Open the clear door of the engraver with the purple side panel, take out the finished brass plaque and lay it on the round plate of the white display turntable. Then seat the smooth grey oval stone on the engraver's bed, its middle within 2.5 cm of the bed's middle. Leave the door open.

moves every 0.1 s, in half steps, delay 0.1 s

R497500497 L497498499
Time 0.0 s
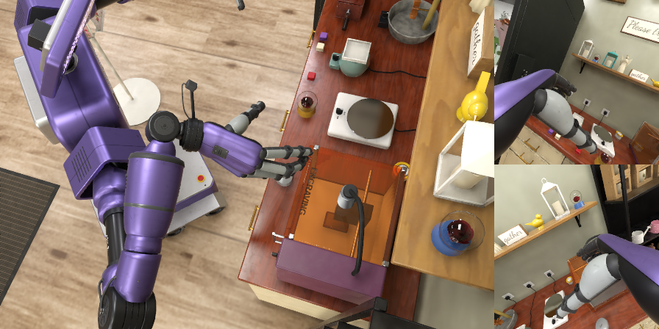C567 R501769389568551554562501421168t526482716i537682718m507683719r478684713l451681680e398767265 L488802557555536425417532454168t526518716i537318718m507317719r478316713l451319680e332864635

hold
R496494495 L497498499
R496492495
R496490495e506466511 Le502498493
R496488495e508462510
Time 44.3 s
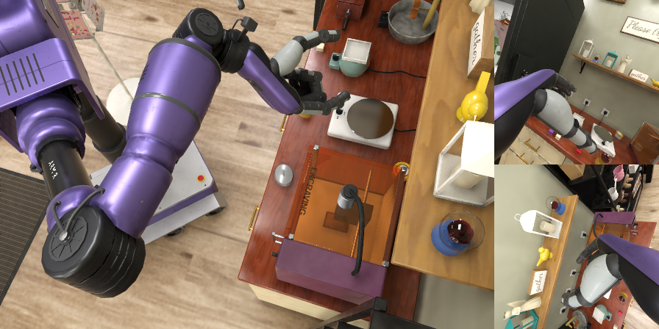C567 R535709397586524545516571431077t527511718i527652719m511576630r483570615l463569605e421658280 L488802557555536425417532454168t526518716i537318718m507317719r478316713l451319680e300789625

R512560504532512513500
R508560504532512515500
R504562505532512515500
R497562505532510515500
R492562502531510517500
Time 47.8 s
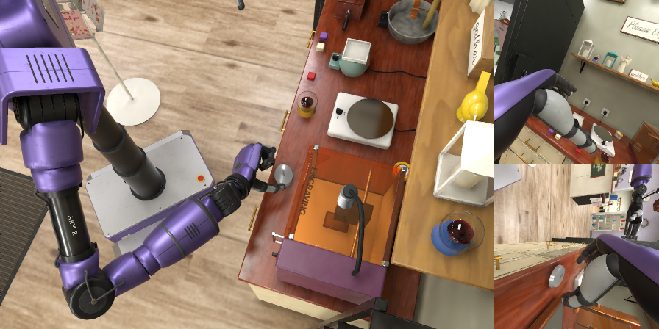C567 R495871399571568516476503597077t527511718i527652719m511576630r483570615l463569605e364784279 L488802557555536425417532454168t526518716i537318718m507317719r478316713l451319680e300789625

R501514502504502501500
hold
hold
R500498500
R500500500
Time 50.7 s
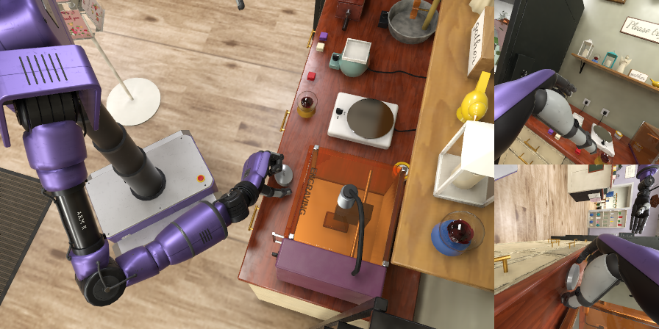C567 R501888401571568517477500597077t527511718i527652719m511576630r483570615l463569605e368794288 L488802557555536424417532454168t526518716i537318718m507317719r478316713l451319680e300788625

Ri500495500
Rt500505500i500495500
Ri500495500
Rt500504500i500495500
Rt500504500i500495500
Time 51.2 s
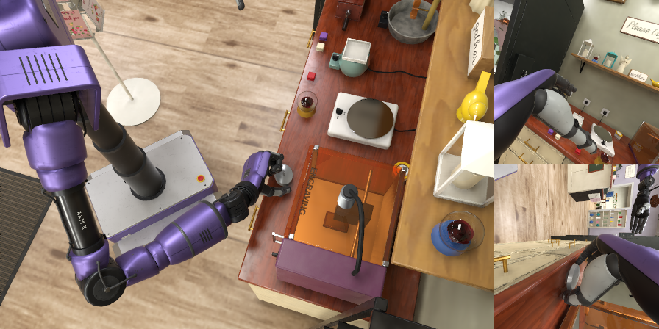C567 R501888401571568517477500597064t527520718i527643719m511576630r483570615l463569605e368794288 L488802557555536424417532454168t526518716i537318718m507317719r478316713l451319680e300788625

Rt499504500i499495500
Rt499504500i499495500
Rt500504500i500495500
Rm500500499l500500499
Rt501514499i502486499m500500495r500501496l500501496
Rt501524497i502477497m500499494r500500495l501501495
Rt501526497i502475496m500500494r500500495l502501496
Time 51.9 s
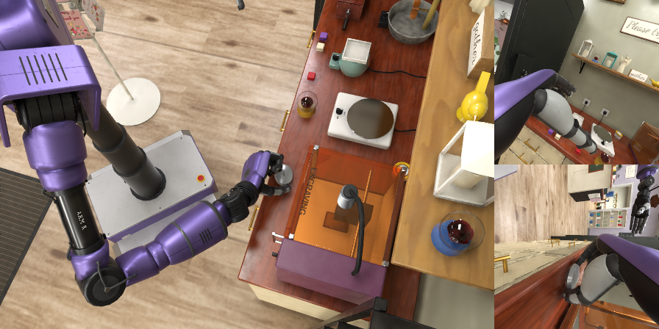C567 R501888401571568517477500597057t526524718i526638720m511577628r483570614l462569603e368794288 L488802557555536424417532454168t526518716i537318718m507317719r478316713l451319680e300788625

Rt501528496i502473495m500500494r500500495l501501496
Ri503472496m500500494r500501495l501501496
Rm500500495r500501495l500501496
Rm500500495r500501495l500501496
Rm500500495r499501495l500501496
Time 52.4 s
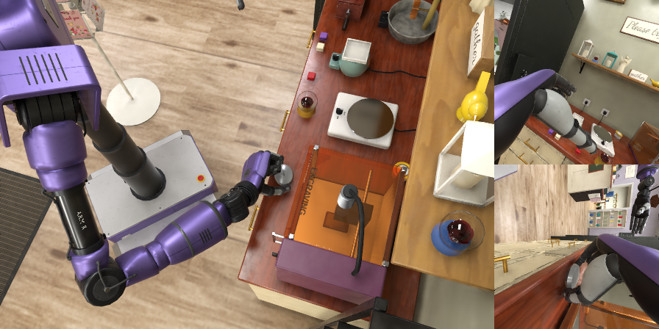C567 R501888401571568517477500597055t526526718i526636719m511576618r483571606l463571596e368794288 L488802557555536424417532454168t526518716i537318718m507317719r478316713l451319680e300788625

R497496499m500501495r499501495l500501496
R497488499
R496474495m500502497r500502497l500501497
R495458491499502503500
R490454476499502509500
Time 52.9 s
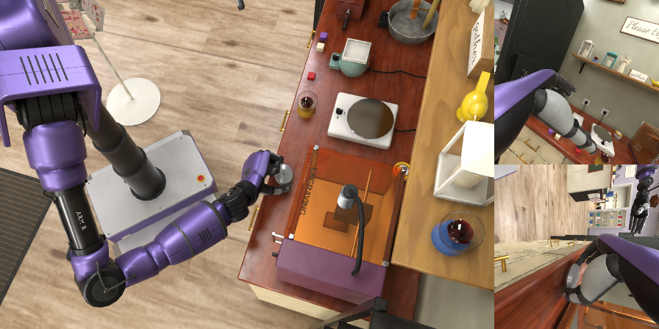C567 R501886400571568517477500597055t526526717i526636719m511578612r483572600l462573590e367792287 L488802557555536424417532454168t526518716i537318718m507317719r478316713l451319680e300788625

R485460454496506514500m500501499r499503499
R479470429496508520500
R475482409497510524500
R471488398499508523500
R467494393499508521500
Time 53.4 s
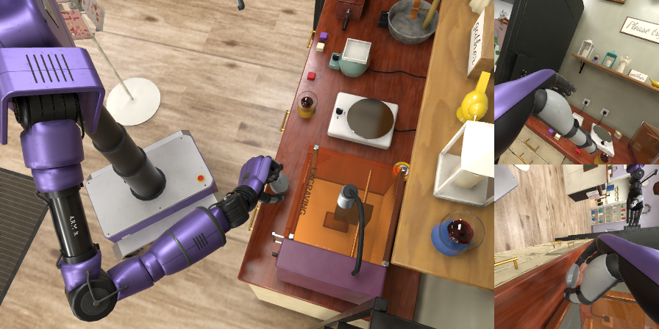C567 R497877389563577512482499598056t526526717i526636720m511579610r482575598l461573589e367780276 L488802557555535424417532455168t526518716i537318718m507317719r478316713l451319680e300788626

R467496391499508517500
R465498394500506513500
R463502394502504508500
R463504392503504503500
R463508392501502497500
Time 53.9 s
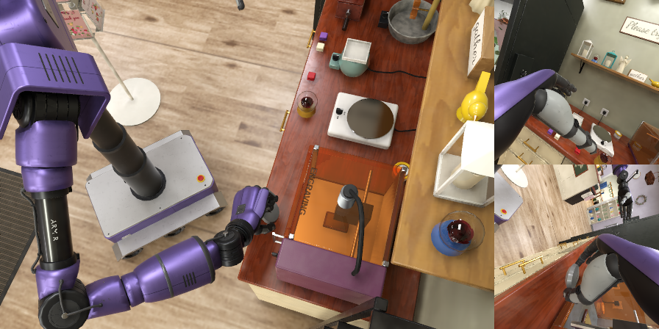C567 R486874357551585513487492599056t526526717i526636720m511579610r482575598l461573589e353770270 L488802557555535424417532455168t526518716i537318718m507317719r478316713l451319680e301787626

R465508394499500492500
R465512394498498486500
R463514392494498483500
R465520398493498479500e464522524
R470526407491498478500e471526528
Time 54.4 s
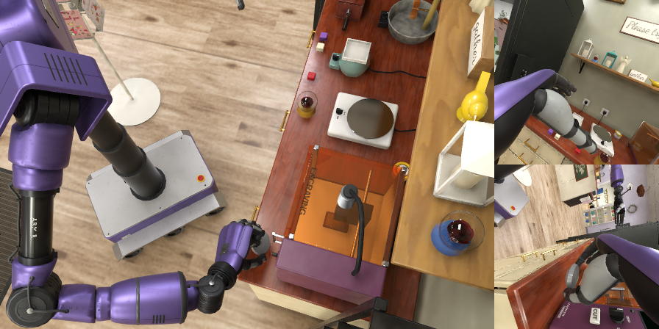C567 R477875329560578518483490598056t526526717i526636720m511579610r482575598l461573589e332774275 L488802557555535424417532455168t526518716i537318718m507317719r478316713l451319680e300787626

R476534426488498483500e488526523
R484542451490500489500e505522515
R491544471492502494500e517518507
R494540487e522514503
R497528497494502502500
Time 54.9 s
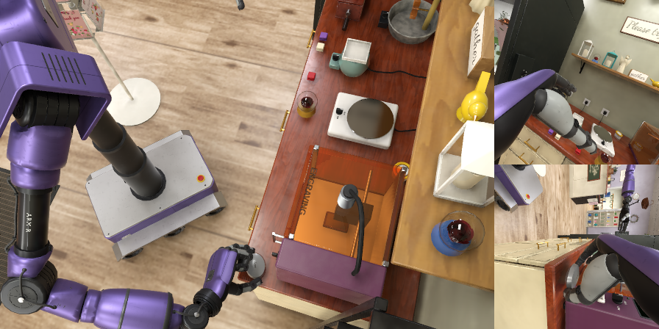C567 R472884311572567517479498598056t527526717i526636720m511579610r482575598l461573589e324782284 L488802557555536425417532454168t526518716i537318718m507317719r478316713l451319680e300788625

R497516499
hold
R496502499
hold
hold
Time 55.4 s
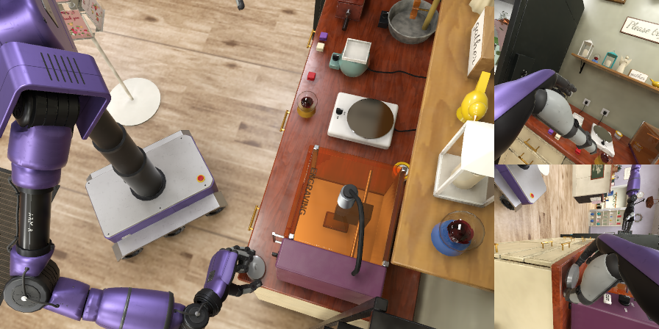C567 R472888311572568515480500598056t526526717i526636719m511579610r482575598l461573589e325783284 L488802557555536424417532454168t526518716i537318718m507317719r478316713l451319680e300788625

R497498499
hold
hold
hold
R497498499 L495496491
hold
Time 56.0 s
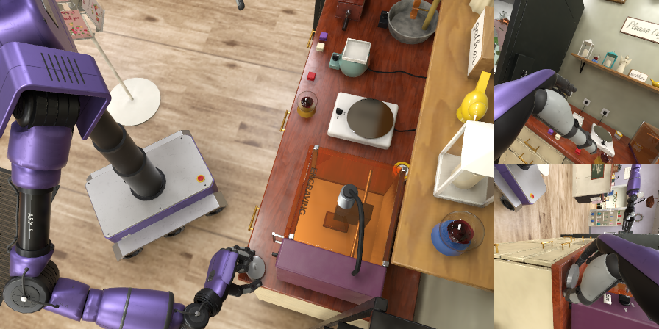C567 R472887311571568515480500598055t527526717i526636719m511579610r482575598l461573589e325783284 L488802557555536424417532454168t526518716i537318718m507317719r478316713l451319680e300788625

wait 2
Rt501526497i502475496r501500499l499500500
Rt501512499i501488499
Rt500499500i500501500r501500500
Rt500498500i500502500
Rt499497500i500503500
Rt499497500i500503500
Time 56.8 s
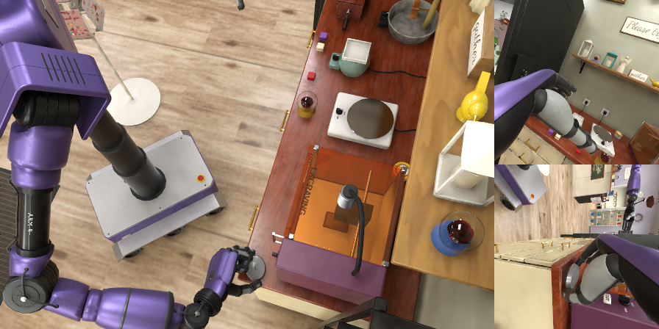C567 R472887311571568515480500598057t527525718i526637720m511579610r483575598l460573589e325783284 L488802557555536424417532454168t526518716i537318718m507317719r478316713l451319680e300788625

Rt500492500i501508500m500498506r500499503l501500502
Rt500487500i500514500m500497512r499499507l502495506
Ri500512500m500497513r500494509l502496511
Rt500494500m500500511r500497510l501498506
Rm500500508r500500506l501500503
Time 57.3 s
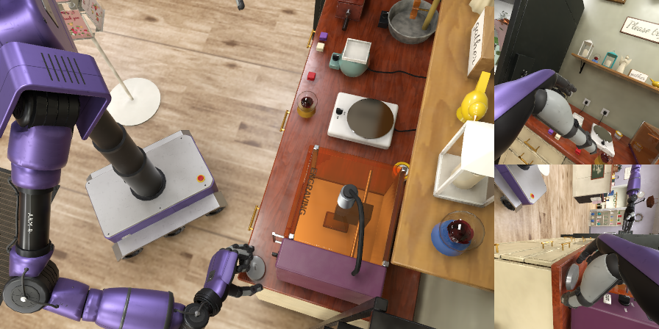C567 R472887311571568515480500598077t526511718i526652720m511576623r483571606l462569598e325783284 L488802557555536424417532454168t526518716i537318718m507317719r478316713l451319680e300788625

Rr499501506l501500503
Rm500500503
R496496499l501500503
R493492498r500499502l501500503
R486480496r500499502
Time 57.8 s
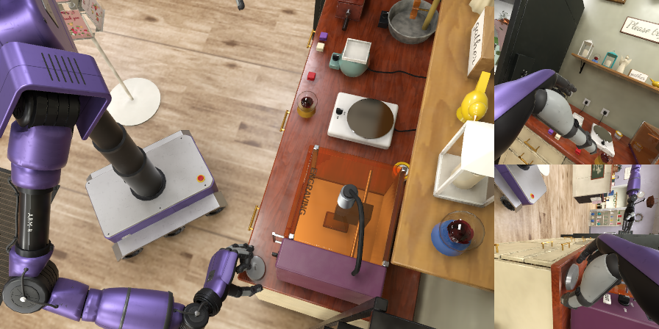C567 R472887311571568515480500598079t526510718i526653720m511576629r483571614l463569602e325782284 L488802557555536424417532454168t526518716i537318718m507317719r478316713l451319680e300788625

R477466495
R473456494l500500501
R473454494
R478462497
R484474497
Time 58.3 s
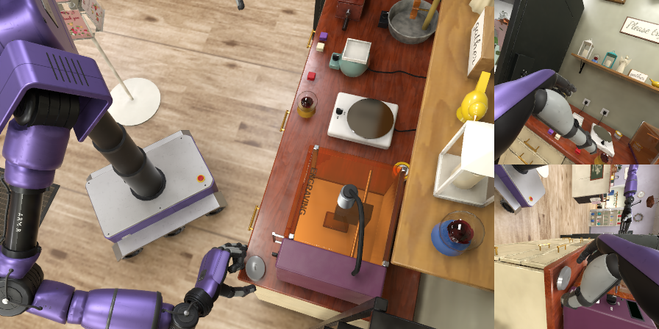C567 R466877309571569514480501598079t526510718i526653720m511576630r483570616l463569604e318776282 L488802557555535424417532455168t526518716i537318718m507317719r478316713l451319680e300787626

R493488498
R497496497
R497500499
hold
hold
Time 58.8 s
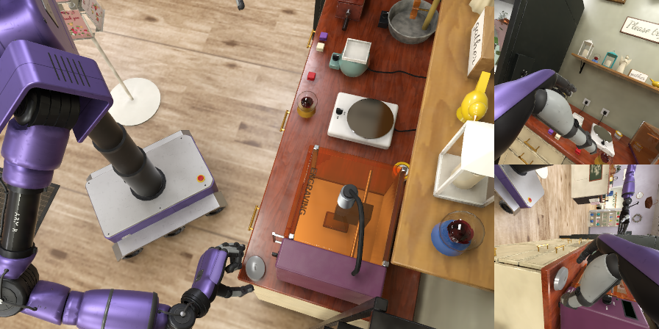C567 R465874309571568515480500598079t526510718i526653720m511576630r483570616l462569604e315774281 L488802557555536424417532454168t526518716i537318718m507317719r478316713l451319680e300788625

hold
Ri500501500
Rt500497501i502506501m499500510
Rt500487501i507510502m498508540
Rt500480500i509521500m498548575
Rt501484499i510522498m500587575
Rt500484498i509515498m502595544
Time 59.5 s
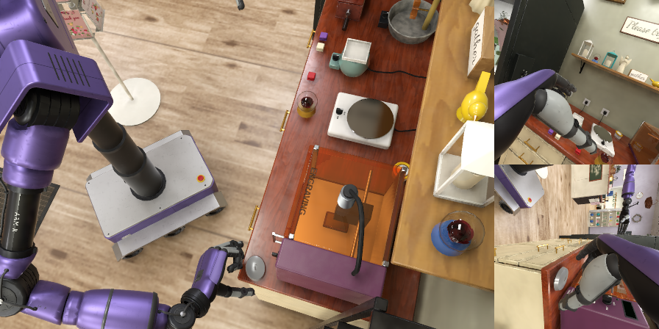C567 R465874309571568515480500598118t526493718i534671721m508602694r483570616l462569604e315774281 L488802557555536424417532454168t526518716i537318718m507317719r478316713l451319680e300788625

Ri506507498m502550511
Rm501525499
hold
hold
R499496504501502496500t500505501i500491501m500492500
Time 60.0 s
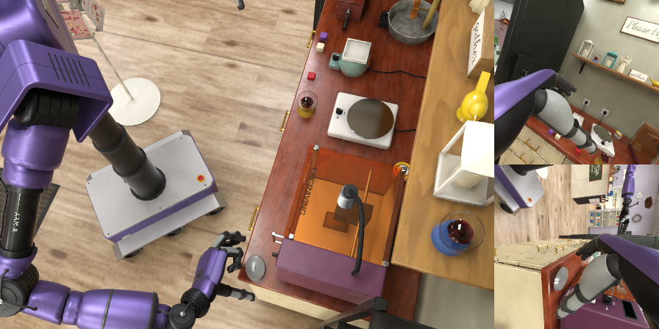C567 R465874309571568515480500598168t526481716i542683718m511682719r483570616l462569604e315774281 L488802557555536424417532454168t526518716i537318718m507317719r478316713l451319680e300788625

R501492510503504491500t500512501i500484501m500487500
R503486522505508484500t500515501i500485501m500487500
R506482532508512479500t500513500i500488500m501487500
R509478541511520475500t500513500i500488500m501487500
R512474544513524475500t500513500i500488500m500488500
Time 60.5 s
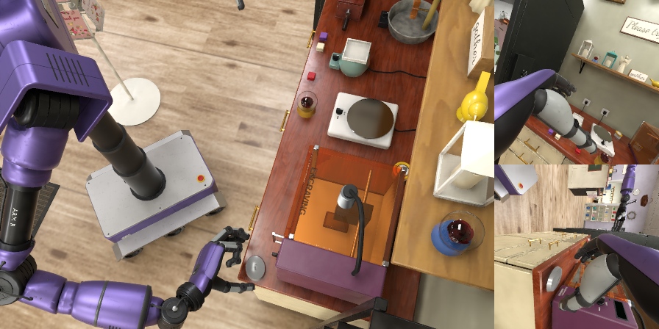C567 R467871315580558512487498599139t526499717i541663719m511665719r483570616l462569604e309780289 L488802557555536424417532454168t526518716i537318718m507317719r478316713l451319680e300788625

R514470548511528475500t500514500i500488500m500488500
R516470549512530479500t500513500i500488500m500488500
R516470549511532482500t500512500i500488500m500488500e466556604
R516468549510532484500t500511500i500488500m500488500e470550602
R516468548508532487500t500510500i500488500m500488500
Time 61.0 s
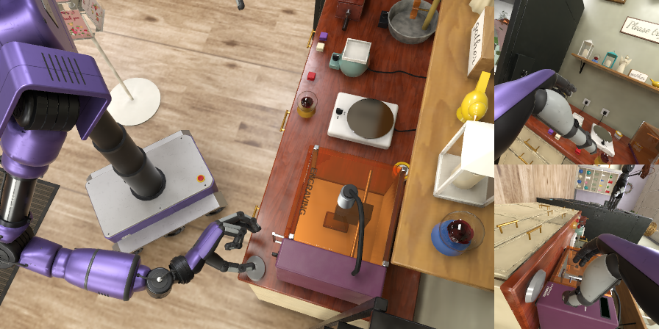C567 R473862326590543492515488598098t526519717i541643719m511645719r483570616l462569604e293793315 L488802557555536424417532454168t526518716i537318718m507317719r478316713l451319680e300788625

R515468546505532490500t500510500i500488500m500488500
R513470540503530495500t500509500i500488500m500488500
R512470536501526497500t500509500i500488500m500488500e502494487
R506480523499518498500t500509500i500488500m500488500e514486451
R497490511499508498500t500509500i500488500m500488500e524484439
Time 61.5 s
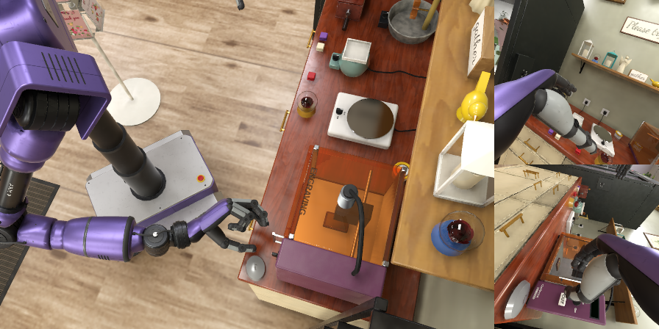C567 R478854335585540465544486589064t526534717i541623719m511625719r483570616l462569604e285795330 L488802557555536424417532454168t526518716i537318718m507317719r478316713l451319680e300788625

R500486506501502497500t500510500i500489500m500488500e535482426
R509474510503500495500t500510500i500495500m500495500e554472396
R506482513501502497500t500510500i500497500m500495500e572452359
R497498509497506503500t499500500m500499500e590436338
R496502506494506506500t500504499i500495499m500495499r500500498l501500498e601446358
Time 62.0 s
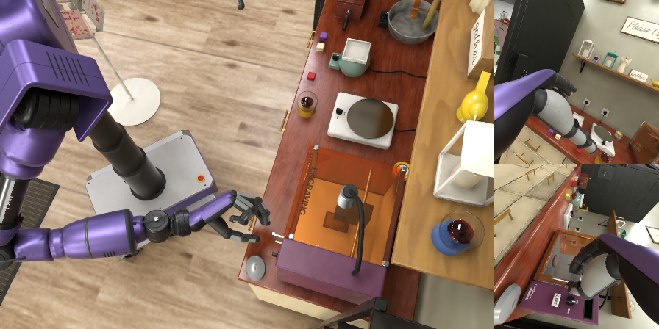C567 R479850338582540458550486585037t527549718i541611720m511612719r483570616l462569604e289787312 L488802557555536424417532454168t526518716i537318718m507317719r478316713l451319680e300788625

R499494509494506506500t500503500i500499500m500499500r500500499l501500500e604460382
R499488511492506507500r500500501e611468396
R502486512490508509500t500503501r500500501e619474406
R500492506491506511500t500504499i500498499m500498499r500500499l500500499
R499494503494502508500t500501500i500501500m500500501r500500499l500500501
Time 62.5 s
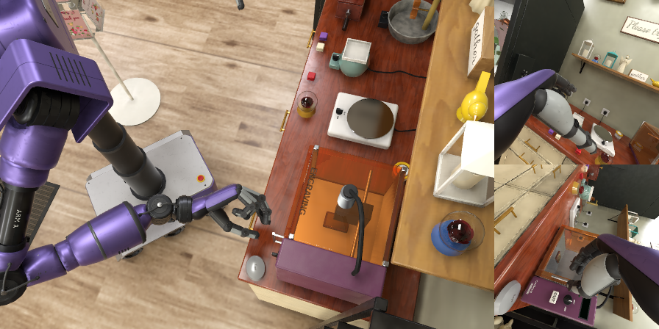C567 R480847340575541448559496581032t527552718i541610719m511610719r483570616l463569604e306776288 L488802557555536425417532454168t526518716i537318718m507317719r478316713l451319680e300788625

R498496501497500503500t500501500i500501500r499500500
Rm500501501r500500501l500500501
hold
R497500499
hold
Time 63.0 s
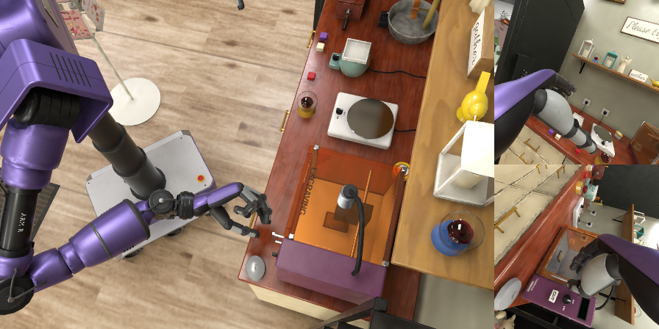C567 R480847340573542446560500580030t527554718i541610719m511610720r483570616l462568605e313774282 L488802557555536424417532454168t526518716i537318718m507317719r478316713l451319680e300788625

hold
R499502496
R504506494
R515510487
R522512482
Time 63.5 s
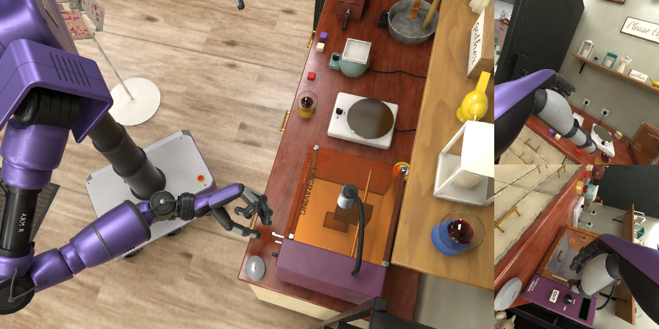C567 R481848339573542446559500580030t527554718i541610719m511610720r483570616l462568605e313774282 L488802557555536424417532454168t526518716i537318718m507317719r478316713l451319680e300788625

R527516481
R530518477
R528516476
R521514481e560508483
R513508487e556506484
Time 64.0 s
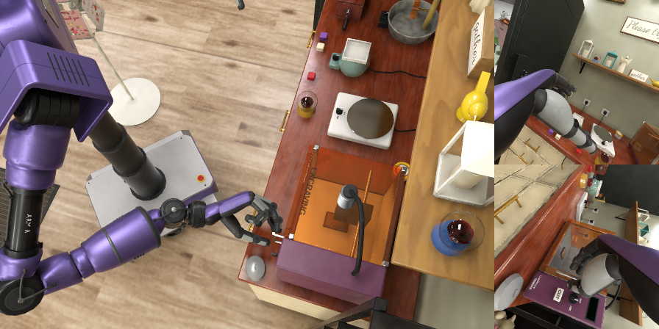C567 R489853333573541446560500580030t527554718i541610719m511610720r483570616l462568605e318777282 L488802557555536425417532454168t526518716i537318718m507317719r478316713l451319680e300788625

R508504491e546508487
Re541508491
R497500499
hold
hold
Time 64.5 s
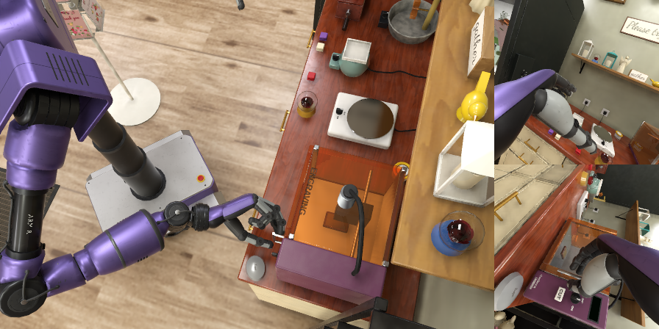C567 R491854332573542446559500580030t527554718i541610719m511610720r483570616l462568605e321777281 L488802557555536424417532454168t526518716i537318718m507317719r478316713l451319680e300788625

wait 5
Rt500505500i500496500m500494499
hold
Rt500505500i500495500m500494500
Rt499504500i500495500m500496500
Rt499504500i500495500m500496500
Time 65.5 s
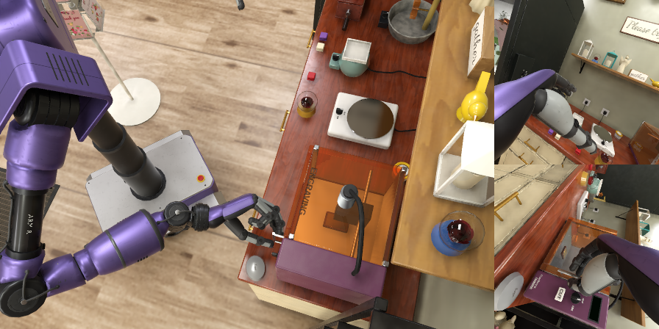C567 R491854332573542446559500580021t527558718i541606719m511605719r483570616l462568605e321777281 L488802557555536424417532454168t526518716i537318718m507317719r478316713l451319680e300788625

Rt500504500i500495500m500495500
Rt500504500i500495500m500495500
Rt500504500i500495500m500495500
Rt500504500i500495500m500495500
Rt500499500i500499500m500495500
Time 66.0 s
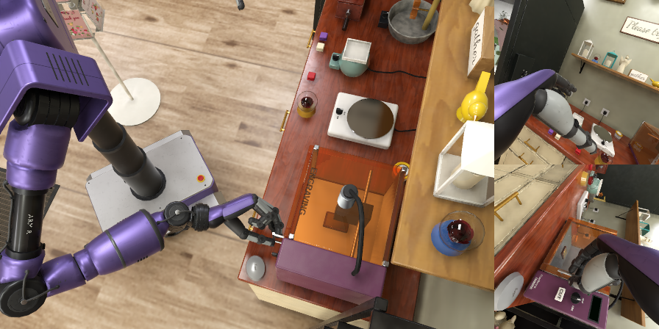C567 R491854332573542446559500580007t526564718i542598720m511597719r483570616l462568605e321777281 L488802557555536424417532454168t526518716i537318718m507317719r478316713l451319680e300788625

Rt500505498i499497499m500498499r500500499l501500499
R497502499t501515495i498493497m499495496r500501496l501500496
Rt502524492i498489496m499491495r500500495l501501495
Rt503526491i498488495m499490494r500500495l501501495
Rm499490495r500500495l501501496
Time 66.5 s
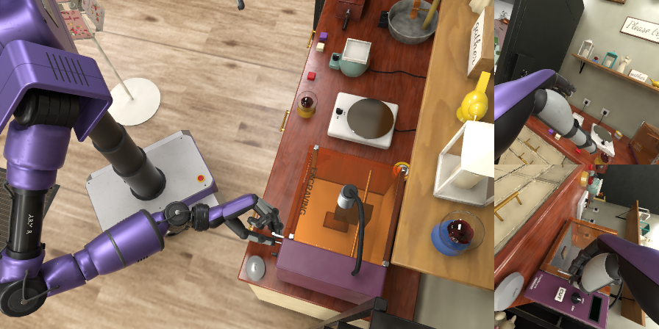C567 R491854332573542446559500580003t526566717i541596719m511594719r483571611l463569600e321777281 L488802557555536424417532454168t526518716i537318718m507317719r478316713l451319680e300788625

Rr500501495l501501496
Ri497488496r500501495l501501496
Rr500501495l500501496
Rr499501495l500501496
R492500502
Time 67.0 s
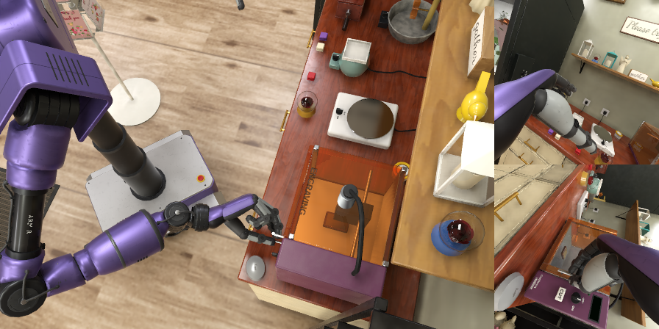C567 R491854332573542446559500580003t526567717i541596719m510594718r483571604l463571594e320777281 L488802557555536424417532454168t526518716i537318718m507317719r478316713l451319680e300788625

R484498507501502502500r499501496l500501496
R468498519503504501500
R451498531503506503500r500502497l500502498
R436498542503508503500
R429498553503510503500r500503499e495534529
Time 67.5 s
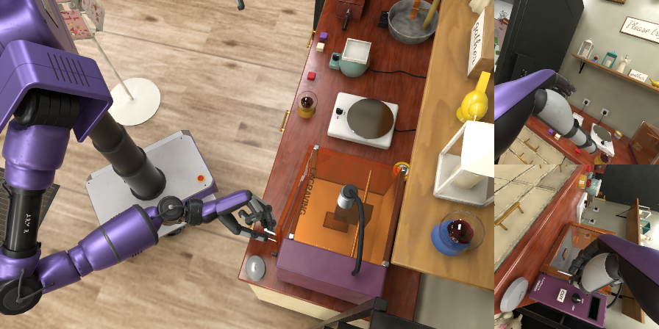C567 R483854336570545445562500578002t526567717i541596719m510594718r483573599l462573589e317777283 L488802557555536424417532455168t526518716i537318718m507317719r478316713l451319680e300787626

R428498562504512505500
R431500567504512505500
R437500571504512505500
R442500574504510507500e504562558
R448500578506510506500e510564562
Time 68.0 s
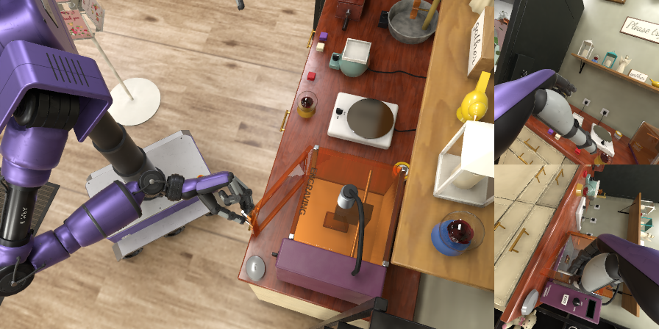C567 R464854353562550439571500571002t526567717i541596719m510593718r483575598l461574589e304783295 L488802557555536424417532454168t526518716i537318718m507317719r478316713l451319680e300788626

R453500581506512506500e510570575
R458500583506512506500e510576587
R465500585506510506500e511576593
R471500585506510506500e532576580
R477500583506510506500e567576556
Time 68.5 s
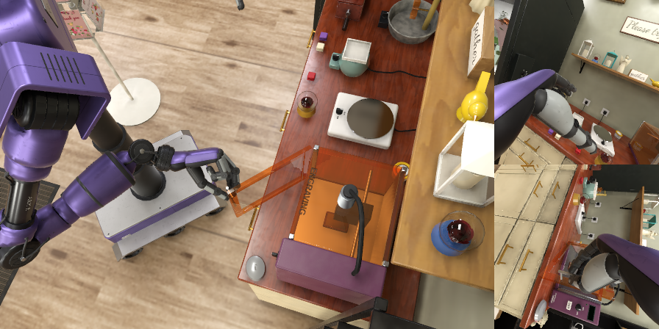C567 R452854375552556435578500563001t527567717i541597719m510592718r483575598l461574589e297795315 L488802557555536424417532454168t526518716i537318718m507317719r478316713l451319680e300788625

R484502581506508504500t501523492i497486495m500493497r499501499e591576542
R489502582506508506500e605578546
R494500584506510506500e613580556
R498502585506510506500e608578574
R504502583507510508500e599574590
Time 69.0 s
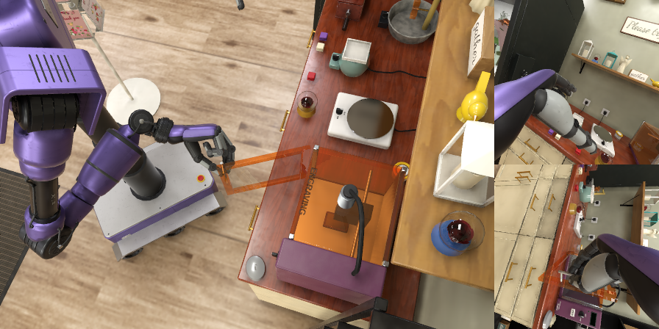C567 R448854398545560434583498555000t526568717i541597720m510590717r482575598l461574589e313810325 L488802557555536425417532454168t526518716i537318718m507317719r478316713l451319680e300788625

R508502582505510509500i497486494m500497498e608568591
R512500580507510508500e620562589
R517502579506512506500e599552602
R521502577507510508500e585544611
R522500573507508508500m500496498e593536598
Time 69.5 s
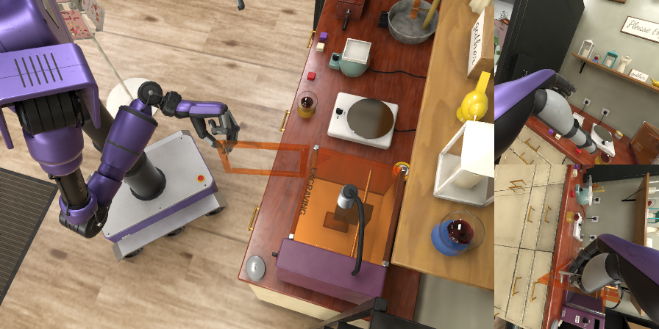C567 R450854420536565433589498546000t525569716i541597719m511589716r482575598l461574589e334824343 L488802557555536425417532454168t526518716i537318718m507317719r478316713l451319680e300789625

R520500561506506506500e580526583
R513500540504504505500e550516568
R505500522503502503500
hold
R496500501
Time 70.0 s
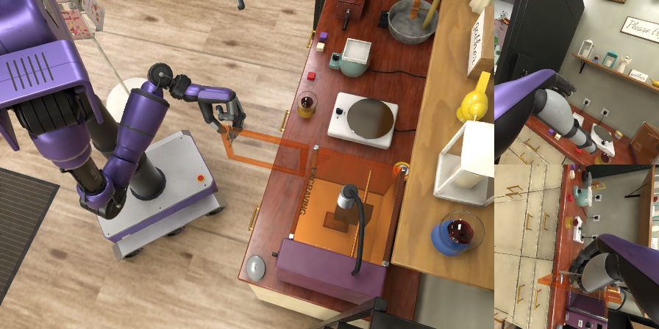C567 R455854432531568433591499541000t525570716i541598719m511588716r482575598l461574589e346829360 L488802557555536425417532454168t526518716i537318718m507317719r478316713l451319680e300788625

Rt503520493i497483494m499496498
hold
Rt502511497i499491497m500498499
Rt500501500i500499500m501500500l500500501
Rt500499500i500501500m501502500l500500501
Rt500498500i499503500m500503500l501500500
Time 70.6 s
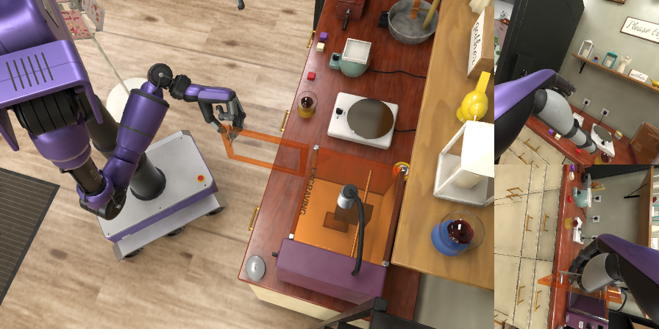C567 R455854432531568434591499542000t525569717i542599720m511588716r482575598l461574589e346829359 L488802557555536424417532454168t526518716i537318718m507317719r478316713l451319680e300788625

Rt500497499i499503499m500504500l501500500
Rt500492500i500507500m500512501r500499503l501499502
Rt501483501i500515500m500514501r501496506l501497506
Rt501479501i501518500m500526502r500497511l502496509
R497500499i500512500m500519503r500499508l501498505
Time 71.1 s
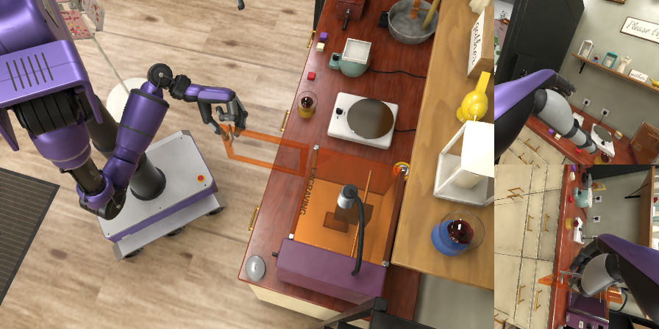C567 R454855432531568434591500542025t525556717i541612720m511603717r483572603l461571594e346829359 L488802557555536424417532454168t526518716i537318718m507317719r478316713l451319680e300788625

Rm500513502r500499504l500499503
Rr500500504l500500503
hold
R496496501r500500504l501500503
R494490506r500500503l501500503
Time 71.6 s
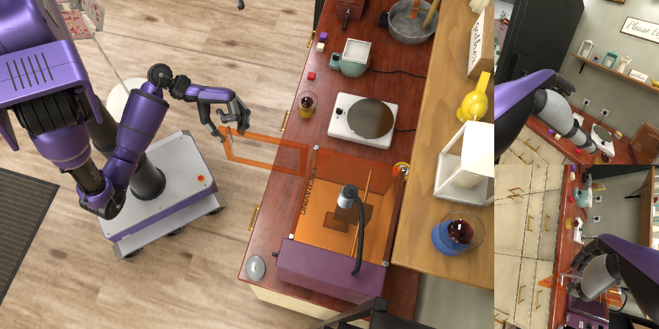C567 R454855432531568434591500542050t526544717i541620720m511620719r483572612l462570601e346829359 L488802557555536424417532454168t526518716i537318718m507317719r478316713l451319680e300788625

R490482516r500499503
R485472526l501499502
R481468532501498502500
R475474533501492504500l501499501
R469492529501484504500r500500501
